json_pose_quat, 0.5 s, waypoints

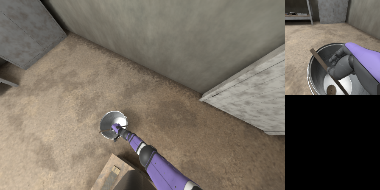R 467 147 91, 22 56 -80, 95 -32 4, 12, tips 14 33 122, 21 62 123, 5 59 122, -8 28 65, -17 31 57. Base. Camera 237 -42 1081, 24 -27 -93, -74 -67 0
{"arm": {"position": [0.467, 0.147, 0.091], "rotation": [0.167, -0.767, -0.559, -0.267], "gripper": 0.012, "thumb": [0.014, 0.033, 0.122], "index": [0.021, 0.062, 0.123], "middle": [0.005, 0.059, 0.122], "ring": [-0.008, 0.028, 0.065], "little": [-0.017, 0.031, 0.057]}, "base": [0.000, 0.000, 0.000]}

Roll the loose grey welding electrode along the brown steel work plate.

{"arm": {"position": [0.466, 0.147, 0.091], "rotation": [0.168, -0.767, -0.558, -0.267], "gripper": 0.093, "thumb": [0.015, -0.010, 0.122], "index": [0.023, 0.103, 0.119], "middle": [0.006, 0.105, 0.122], "ring": [-0.008, 0.031, 0.077], "little": [-0.017, 0.032, 0.067]}}
